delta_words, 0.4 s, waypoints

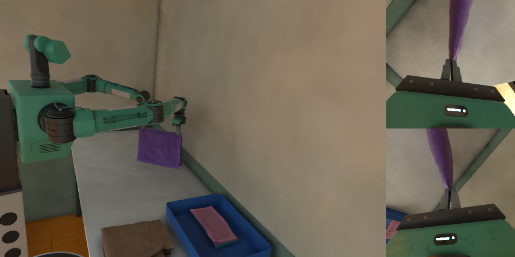R -31 600 1653, 5 98 20, 25 -21 94, 5. L -258 602 1708, 5 98 20, -27 20 -94, 4. Base. Camera 889, 3 32 95, 99 -11 0

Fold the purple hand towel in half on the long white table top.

R left 5 away 2 tipaway 0 close 5 L left 5 away 2 tipaway 0 close 4 B500500500
